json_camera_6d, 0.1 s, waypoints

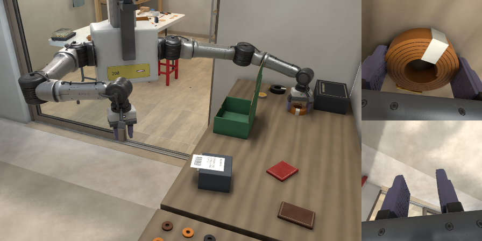R -210 50 1134, -3 87 49, -94 15 -31, 40. L 607 -65 1613, -3 87 49, -99 -7 8, 87. Base. Camera 739, 3 -87 -49
{"right": {"position": [-0.210, 0.050, 1.134], "rotation": [0.346, 0.464, -0.815, -0.938, 0.146, -0.315], "gripper": 0.040}, "left": {"position": [0.607, -0.065, 1.613], "rotation": [-0.106, 0.485, -0.868, -0.994, -0.074, 0.080], "gripper": 0.087}, "base": [0.000, 0.000, 0.000]}

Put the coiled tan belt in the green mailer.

{"right": {"position": [-0.209, 0.049, 1.134], "rotation": [0.348, 0.466, -0.813, -0.937, 0.143, -0.319], "gripper": 0.040}, "left": {"position": [0.598, -0.100, 1.593], "rotation": [-0.097, 0.485, -0.869, -0.995, -0.070, 0.071], "gripper": 0.082}, "base": [0.000, 0.000, 0.000]}
